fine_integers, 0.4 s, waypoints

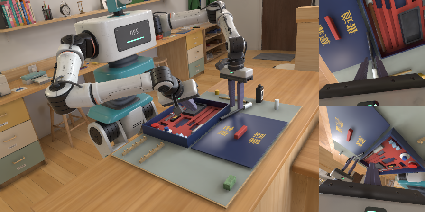R 464 -62 132, -13 72 -69, -86 -42 -28, 0. L 522 168 53, 0 0 -100, -98 20 0, 28. Base. Camera 1000 -792 554, -64 66 -41, 75 65 -14
46442,-6243,13239,-21298,11585,6538,0,52173,16778,5275,19852,-24307,1,2764,0,0,0

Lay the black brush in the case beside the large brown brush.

46440,-6239,13203,-21296,11583,6537,0,52015,16224,4351,20041,-24188,-33,2764,3,-8,-3
